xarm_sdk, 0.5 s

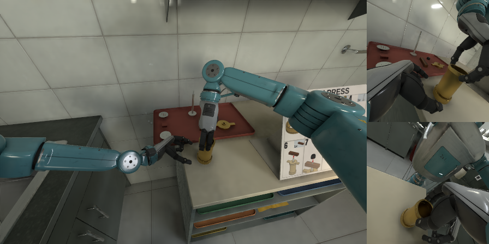R 479 -151 106, 1 -1 -100, -88 47 -1, 49, tips 16 14 125, 24 78 125, 5 78 125. L 494 -92 38, -23 -88 -42, -97 26 -1, 50, tips 15 -2 125, 15 -91 125, 6 -44 74. Base. Head -10 40. Camera 183 -15 455, 75 -13 -64, -17 -98 0
right.set_servo_cartesian([478.5, -151.4, 106.5, -179.3, -0.5, -117.8])
right.set_gripper_position(434)
right.move_thumb(15.7, 14.3, 124.6)
right.move_index(23.8, 78.5, 125.4)
right.move_middle(5.5, 78.2, 125.2)
left.set_servo_cartesian([493.8, -91.5, 38.1, -179.0, -65.1, -106.0])
left.set_gripper_position(447)
left.move_thumb(14.8, -2.1, 124.7)
left.move_index(15.3, -91.3, 125.3)
left.move_middle(6.3, -43.8, 74.0)
base.move(0.0, 0.0, 0.0)
head.move(-10.0, 40.0)

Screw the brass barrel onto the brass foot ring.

right.set_servo_cartesian([478.3, -151.5, 102.2, -179.4, -0.4, -135.1])
right.set_gripper_position(305)
right.move_thumb(17.3, 46.4, 116.6)
right.move_index(22.0, 61.1, 122.5)
right.move_middle(6.2, 62.1, 120.3)
left.set_servo_cartesian([493.8, -91.4, 38.3, -178.9, -65.1, -106.0])
left.set_gripper_position(446)
left.move_thumb(14.8, -2.2, 124.7)
left.move_index(15.4, -91.3, 125.3)
left.move_middle(6.3, -43.8, 74.1)
